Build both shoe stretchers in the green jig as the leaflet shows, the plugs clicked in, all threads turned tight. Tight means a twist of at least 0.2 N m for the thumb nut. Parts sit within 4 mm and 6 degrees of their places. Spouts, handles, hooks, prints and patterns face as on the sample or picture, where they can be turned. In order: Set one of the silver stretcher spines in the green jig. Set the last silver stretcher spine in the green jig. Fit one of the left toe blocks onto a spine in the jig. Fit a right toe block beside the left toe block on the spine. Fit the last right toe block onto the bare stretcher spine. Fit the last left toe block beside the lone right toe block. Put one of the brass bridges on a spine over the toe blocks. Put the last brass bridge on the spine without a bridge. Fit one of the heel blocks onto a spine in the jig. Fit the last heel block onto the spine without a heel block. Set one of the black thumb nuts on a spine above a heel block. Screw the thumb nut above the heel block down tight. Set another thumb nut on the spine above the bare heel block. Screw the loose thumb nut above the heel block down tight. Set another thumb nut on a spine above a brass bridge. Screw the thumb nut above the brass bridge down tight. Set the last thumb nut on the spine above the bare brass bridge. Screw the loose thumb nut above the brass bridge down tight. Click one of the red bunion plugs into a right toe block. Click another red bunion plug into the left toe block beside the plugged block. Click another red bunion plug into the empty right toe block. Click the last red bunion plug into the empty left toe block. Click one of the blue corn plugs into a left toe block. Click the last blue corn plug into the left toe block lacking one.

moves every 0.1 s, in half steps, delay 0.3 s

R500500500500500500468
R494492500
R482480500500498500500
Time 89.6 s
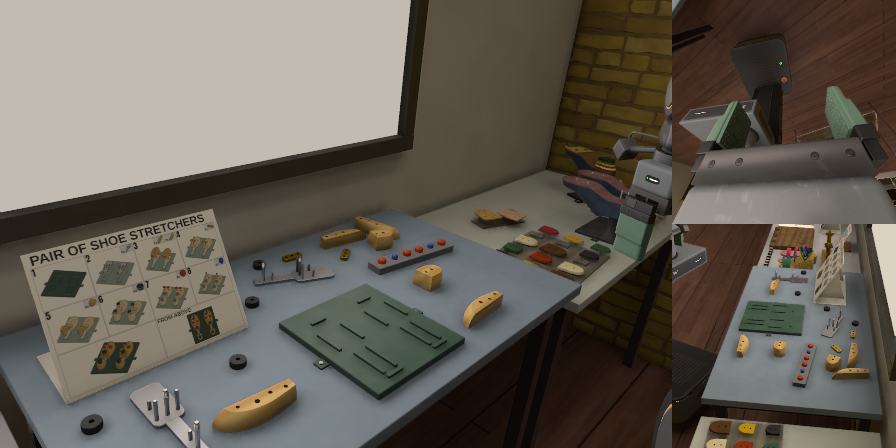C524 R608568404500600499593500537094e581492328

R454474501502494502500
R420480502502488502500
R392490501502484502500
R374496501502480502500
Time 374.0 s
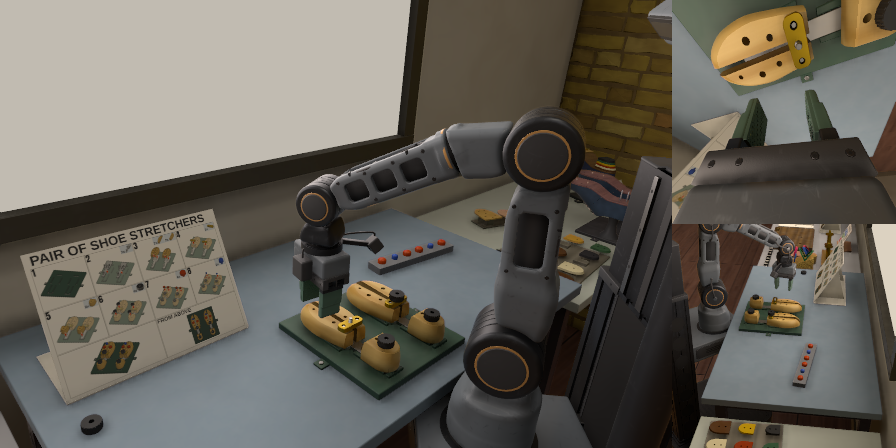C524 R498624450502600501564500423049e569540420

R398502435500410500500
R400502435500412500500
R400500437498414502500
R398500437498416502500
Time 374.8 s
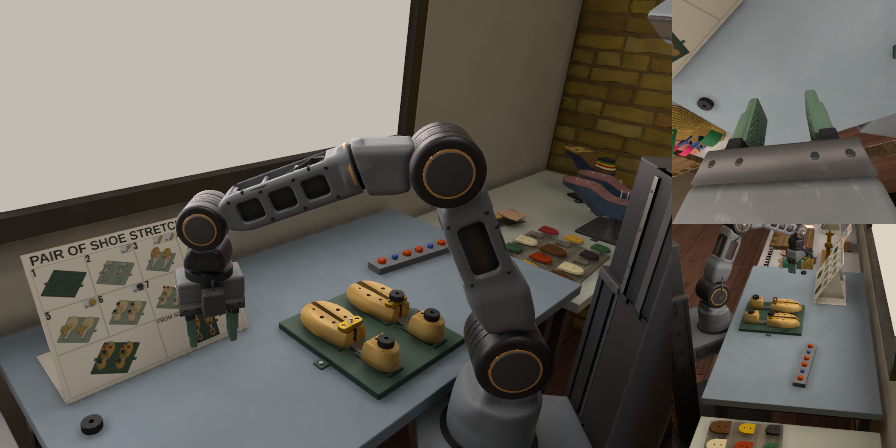C524 R456624424501600501591499542049e537548420

R400514441498424502500
R413534448500434502500
R429554458500446502500
R453564471500466500500
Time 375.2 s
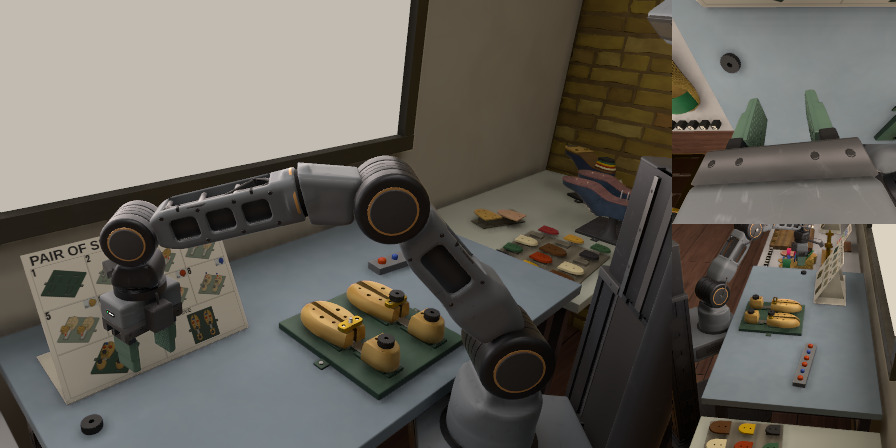C524 R436625410501600501554499584049e519561416

R474562485500482500500
R490544494
R498524500
R500508502
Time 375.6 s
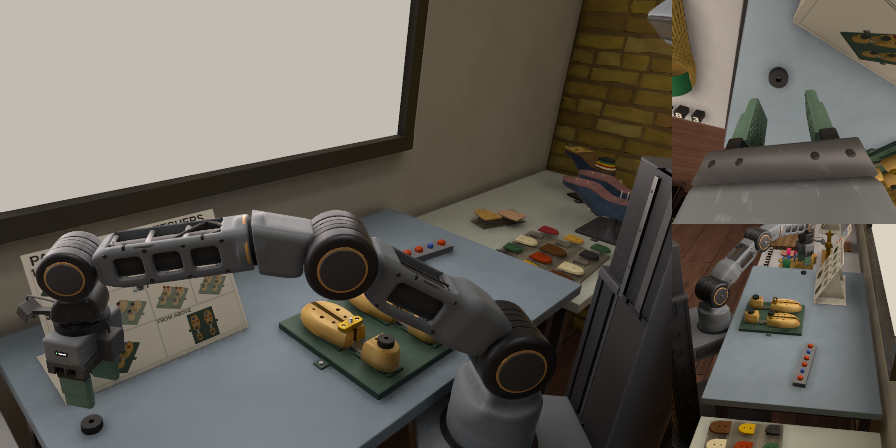C524 R421634401501600501518499598049e505579411

R500502502
hold
hold
R500500500
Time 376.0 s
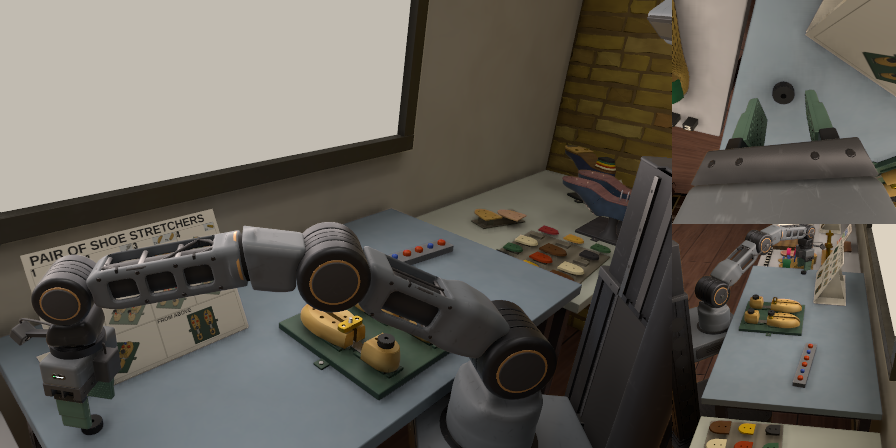C524 R420640401501600501515499599049e503582411

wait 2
R500506500
R500514500500498500490
R500528500
R500534500
R500530500
R500520500
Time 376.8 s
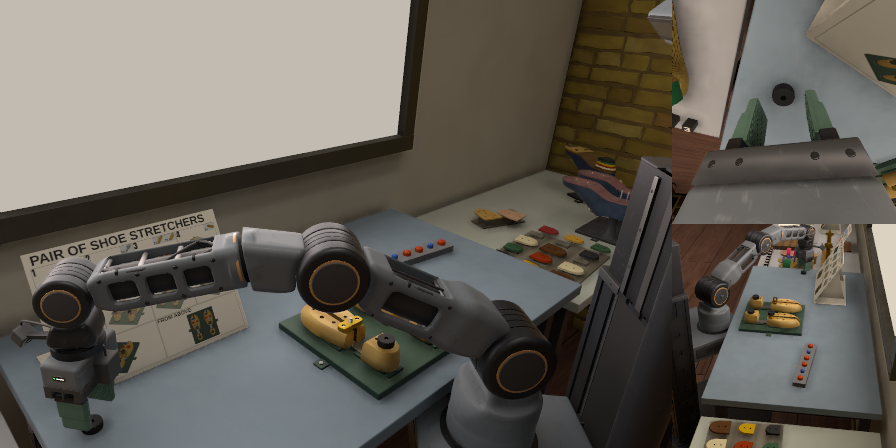C524 R420642401501600501515499599049e503582411

R500510500
hold
hold
R500500500500500500479
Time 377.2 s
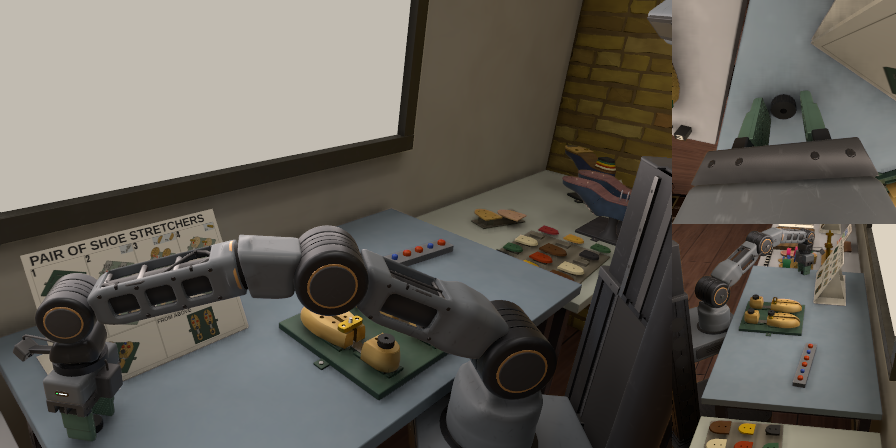C524 R420648401501600501514499599039e503583411

hold
hold
hold
hold
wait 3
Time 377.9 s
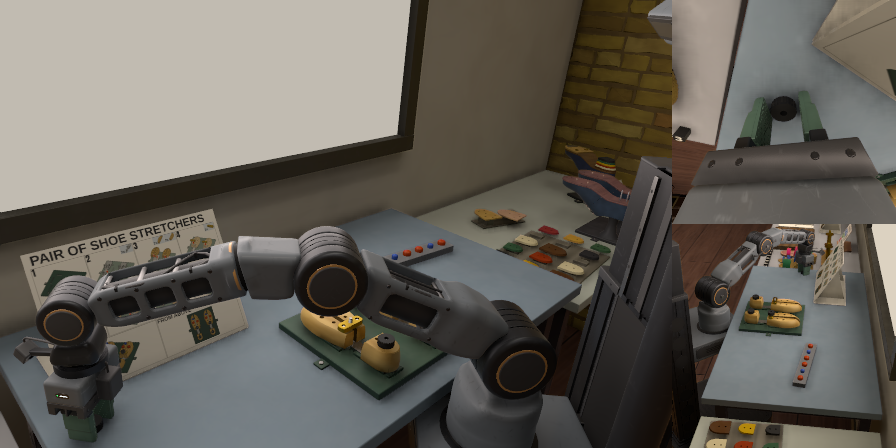C524 R420648401501600501514499599031e503583410

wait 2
R500488500
R502472500
R508442504500494500500
R520418513500484500500
R545404527500464500500
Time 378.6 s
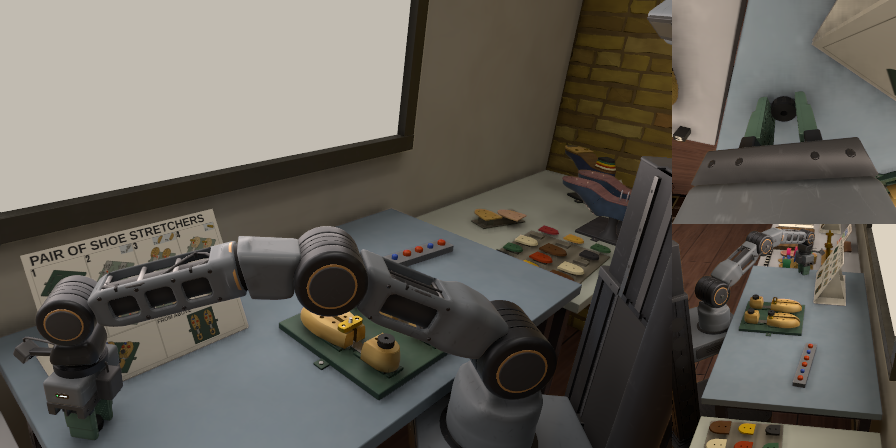C524 R420647401501600501514499599028e503583411

R571410540500444500500
R589436548500430500500
R597464555500424498500
R601488557500422498500
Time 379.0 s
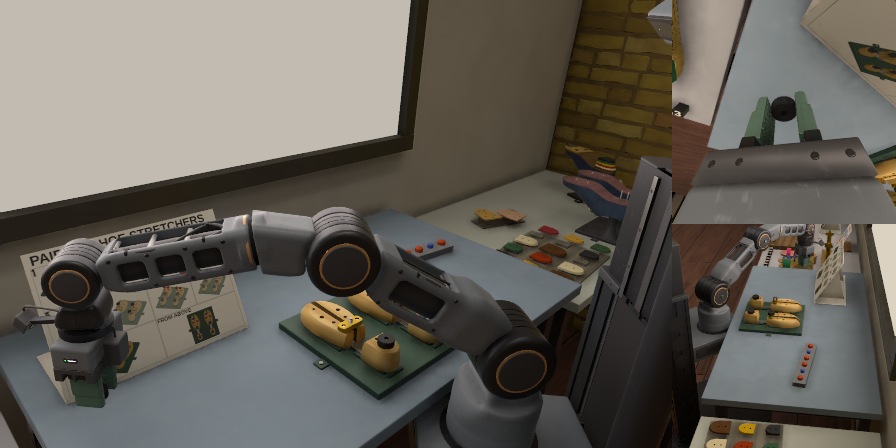C524 R424633403500600501501499600028e508574412

R602498559500422498500
R602502559500422500500
R603502557500424498500
R603500557502424498500
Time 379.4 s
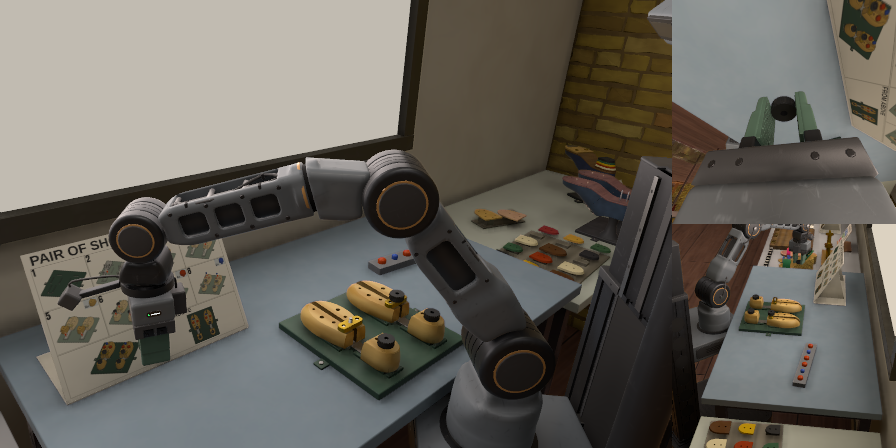C524 R443623414500600500451500587028e526555417

R601500557502426500500
R601500557500428500500
R601500557500430498500
R601502557502434498500
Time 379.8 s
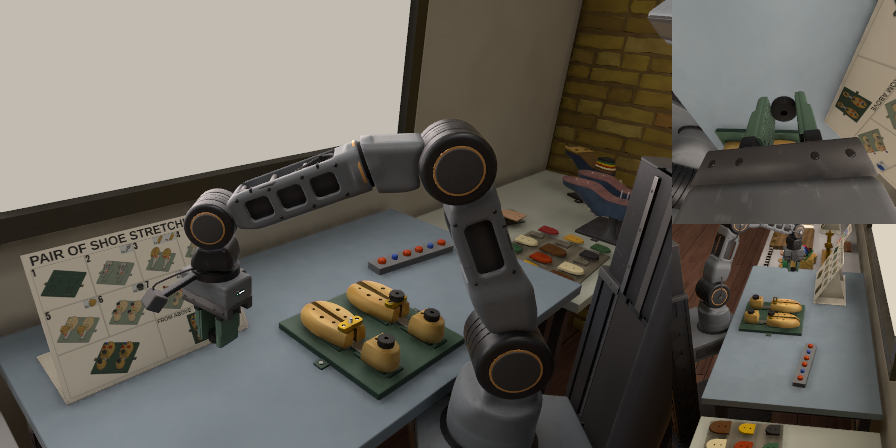C524 R464623425500600500413500550028e544545421

R600502559502436500500
R600500559500438500500
R599500555500440498500
R597500553502446498500
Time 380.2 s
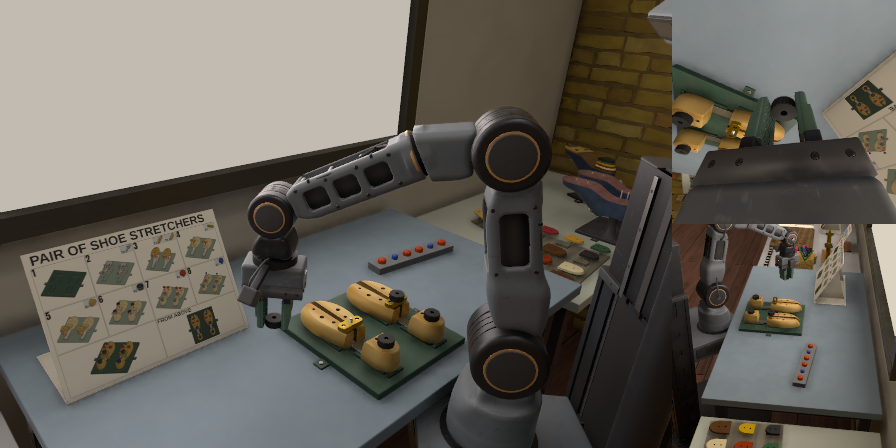C524 R485623437500600500400500502028e562540421

R587502548502454498500
R563514538502468498500
R539524525500480498500
R518528512500490500500
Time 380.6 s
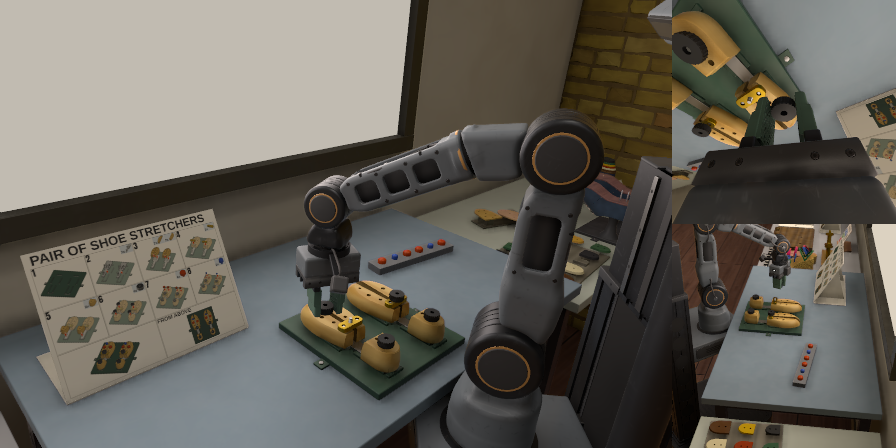C524 R505623448500600500408500461028e577540417

R506522504
R500512500
R500506500
hold
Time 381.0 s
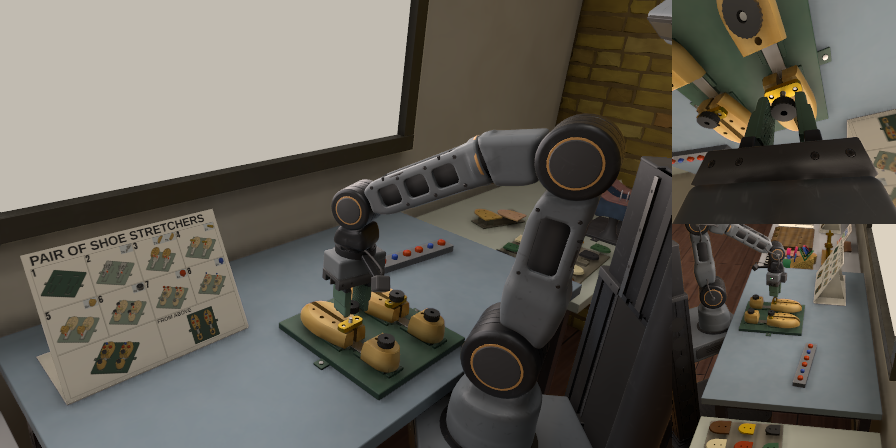C524 R515627454500600500416500446028e580540414

hold
hold
R500506500
R500512500
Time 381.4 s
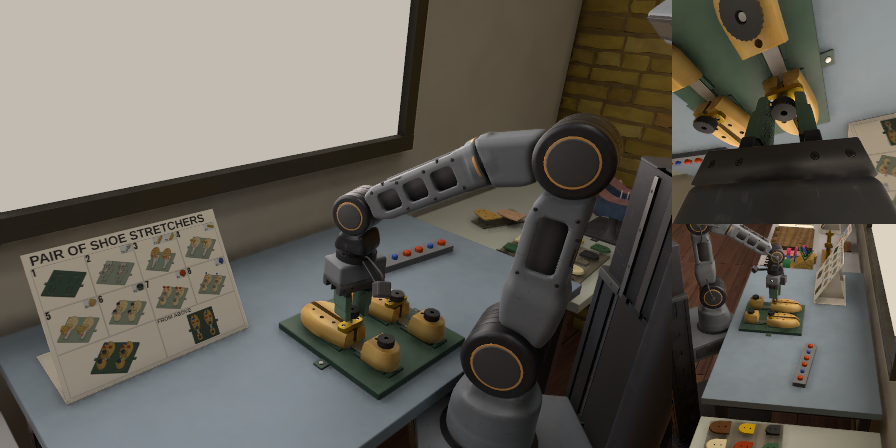C524 R515629454500600500416500446028e580540415

R500512500
R500506500
R500504500
R500506500
R500508500
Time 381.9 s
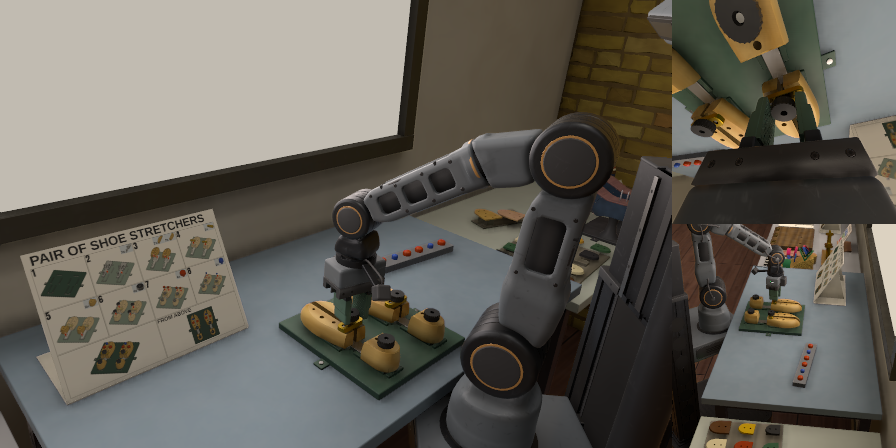C524 R515630454500600500416500446028e579540415

R500508500
hold
R500508502
hold
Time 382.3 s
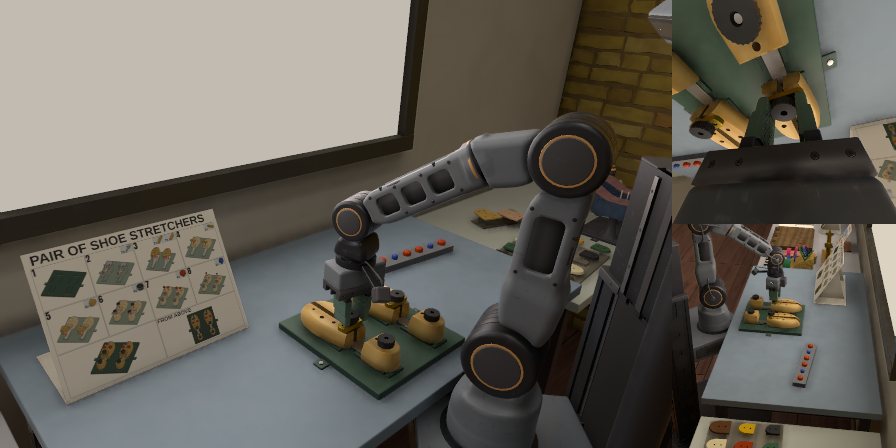C524 R515631454500600500416500446028e579540415

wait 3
R500508502500524500500
R500506502500568500500
R500504502500600500500
R500504502500612500500
R502504502500614500500
R502504502500616500500
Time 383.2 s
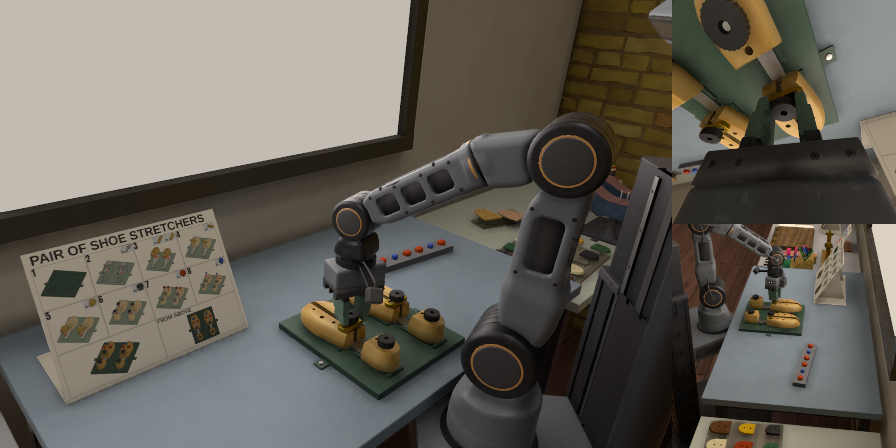C524 R515631454500600500407500464028e579540415

R500504500500616500500
R500504500500614500500
R500504500498614500500
R500504500498616500500
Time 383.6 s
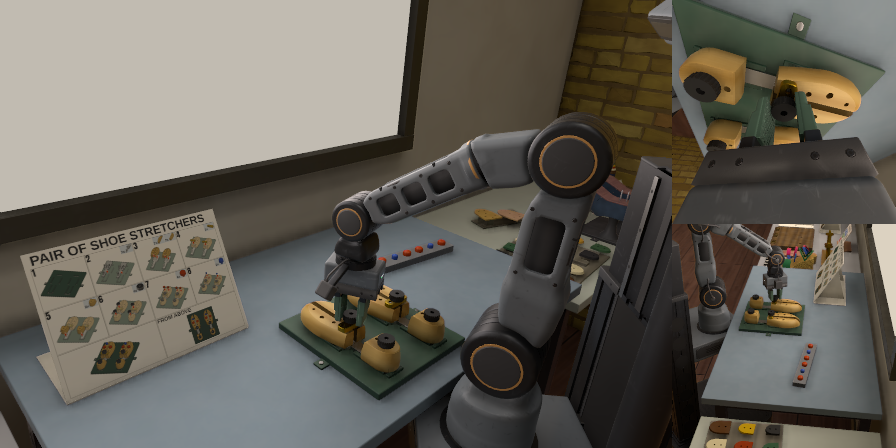C524 R515631454500600500409500542028e579540415

R500504500500614500500
R500504500500614500500
R500504500498616502500
R500502500498614502500
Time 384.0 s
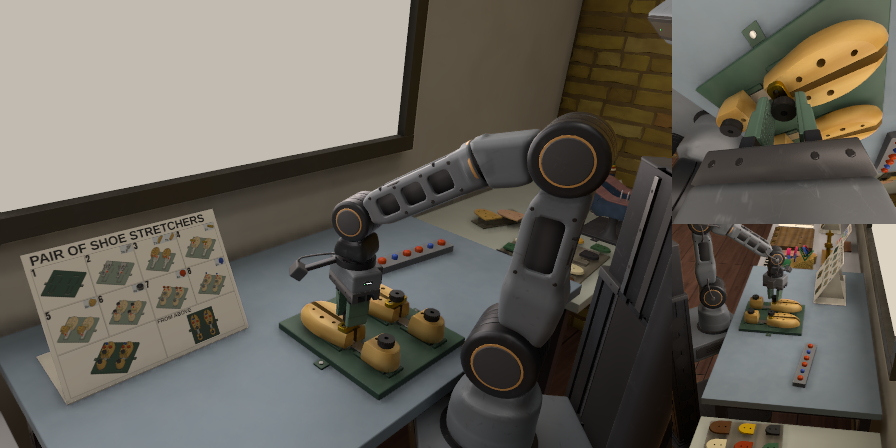C524 R515631454501600500468500595028e579540415

R500502500500614500500
R500502500500616500500
R500502500500616502500
R500502500500614502500
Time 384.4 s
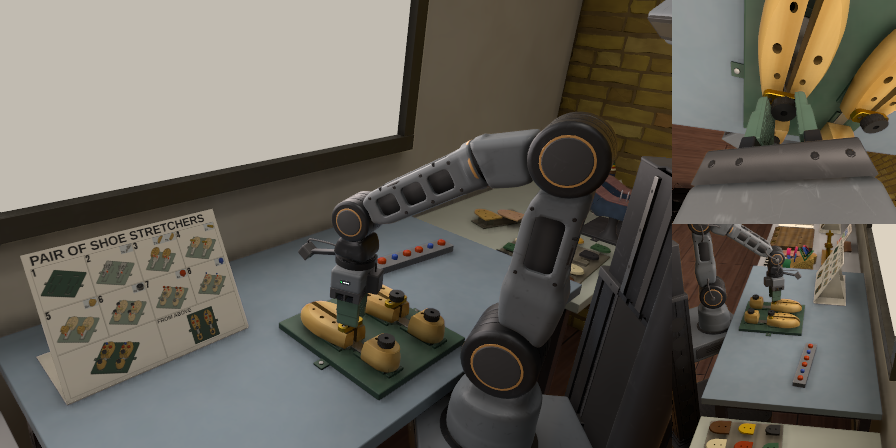C524 R515631454501600500545500589028e579540415

R500502500500614502500
R500502500500612502500
R500502500500612502500
R500502500500614502500
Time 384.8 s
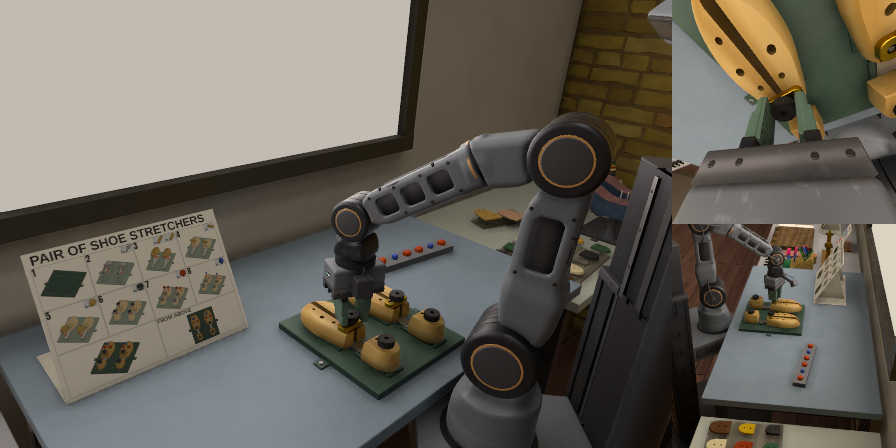C524 R515631454501600500596499527028e578540416

R500502502500614502500
R500502502500612502500
R500502502500612500500
R500502502500614500500
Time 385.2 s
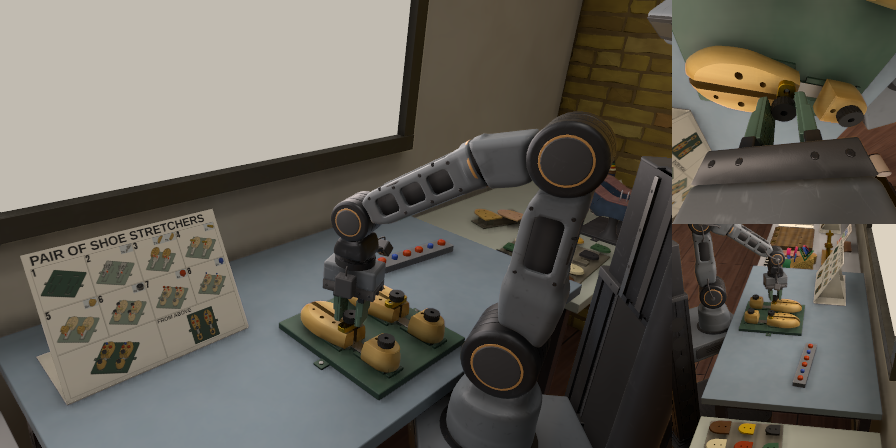C524 R515631454501600500586499449028e578540416

R500502502502614500500
R500502502500614500500
R500502502500590500500
R500502502502548500500
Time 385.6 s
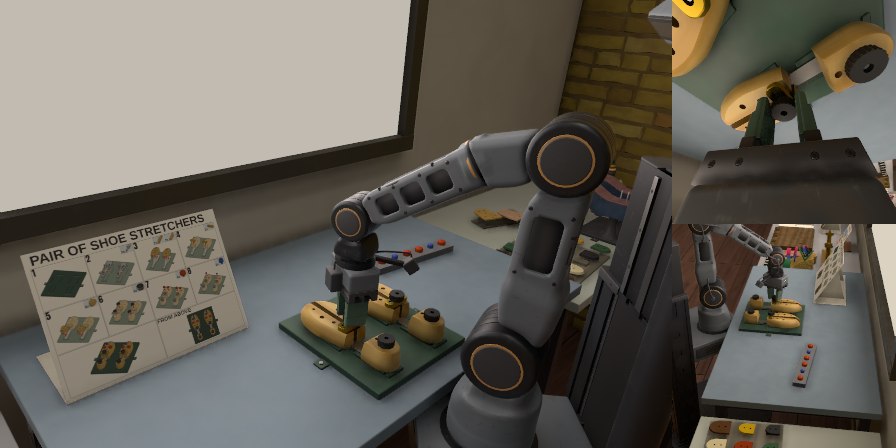C524 R515631454501600500523499403028e578540416

hold
hold
hold
R500502502500498500510
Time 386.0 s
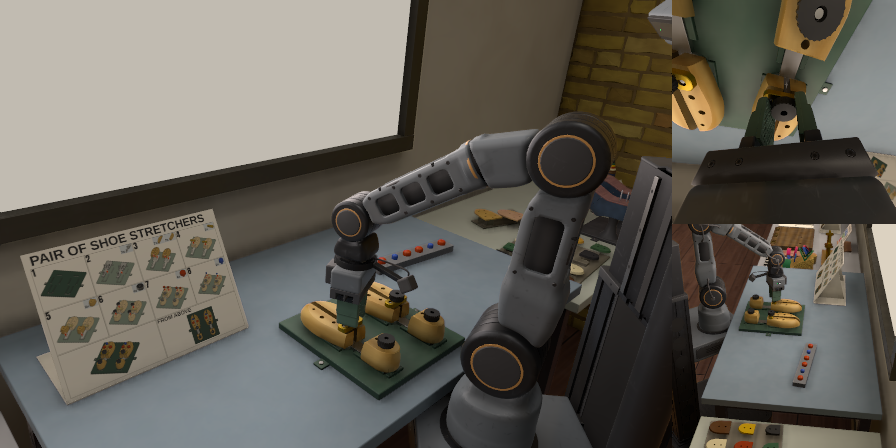C524 R515631454501600500463500407028e578540416

hold
hold
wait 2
R500500500
R500498500500474500500
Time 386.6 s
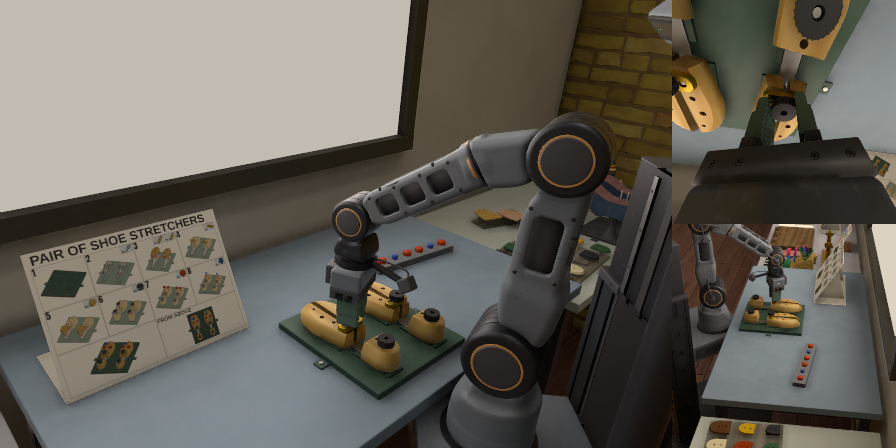C524 R515631454500600500463500407032e578540416

R500498500500430500500
R500500500502396500500
R500500500502382500500
R500500500500380500500
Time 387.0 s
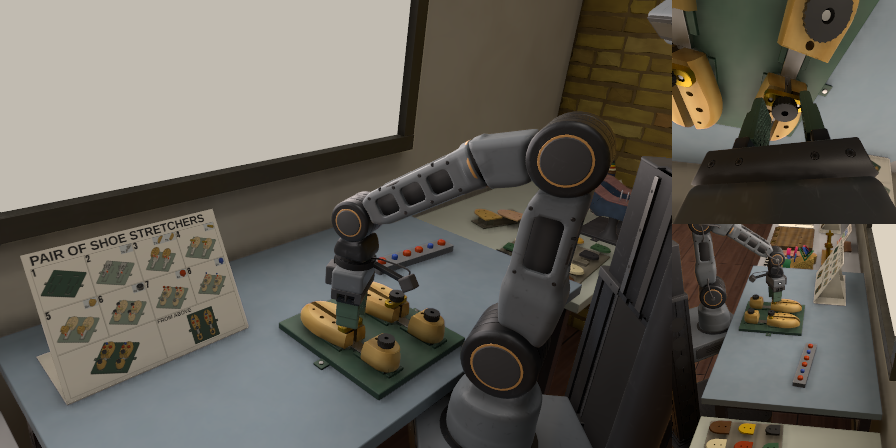C524 R515631454501600500475500403038e578540416

R500500500500380500500
R500500500500380500500
R500500500500380500500
R500500500500382500500
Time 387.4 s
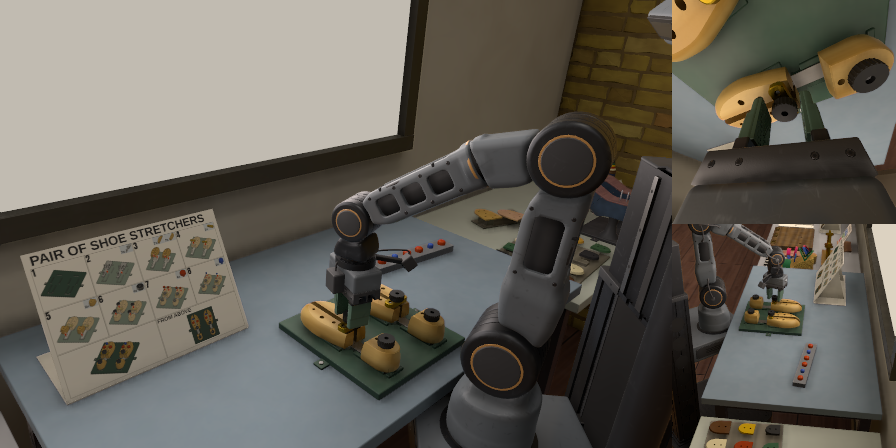C524 R515631454501600500554500416038e578540415

R500500500500380500500
R500500500500380500500
R500500500500382500500
R500500500500380500500
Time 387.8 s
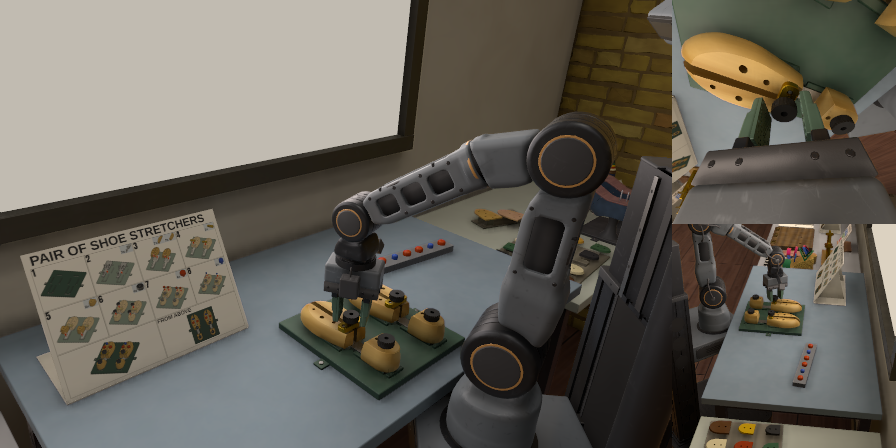C524 R515631454500600500599500486038e579540415

R500500500500380500500
R500500500502380500500
R500500500502382500500
R500500500500382500500
